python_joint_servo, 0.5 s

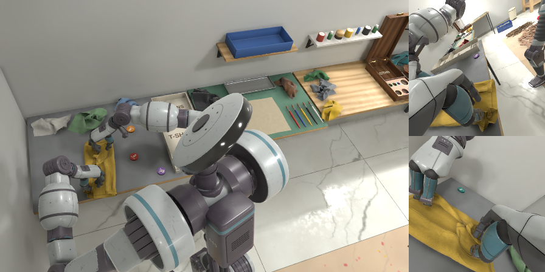R joints 68 24 -68 80 66 -52 -19, 740 54 48, 1 1 -100, 43 90 1, 20, tips 21 38 153, 29 79 154, 6 78 154. L joints 34 33 -22 99 72 -87 -65, 577 189 40, -1 1 -100, 4 100 1, 19, tips 21 -38 153, 30 -78 154, 6 -78 155. Torso joints 524. Base. Camera -303 412 1531, 43 -44 -78, -61 -79 10
right.servo_j([1.184, 0.424, -1.181, 1.402, 1.156, -0.900, -0.330])
right.gripper.move(0.020)
right.move_thumb(0.021, 0.038, 0.153)
right.move_index(0.029, 0.079, 0.154)
right.move_middle(0.006, 0.078, 0.154)
left.servo_j([0.599, 0.580, -0.391, 1.729, 1.250, -1.525, -1.134])
left.gripper.move(0.019)
left.move_thumb(0.021, -0.038, 0.153)
left.move_index(0.030, -0.078, 0.154)
left.move_middle(0.006, -0.078, 0.155)
torso.move(0.524)
base.move(0.000, 0.000, 0.000)

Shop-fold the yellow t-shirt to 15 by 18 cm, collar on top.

right.servo_j([1.197, 0.465, -1.165, 1.475, 1.161, -0.942, -0.295])
right.move_index(0.029, 0.078, 0.154)
right.move_middle(0.006, 0.079, 0.154)
left.servo_j([0.569, 0.579, -0.349, 1.820, 1.188, -1.482, -0.932])
left.move_middle(0.006, -0.078, 0.154)
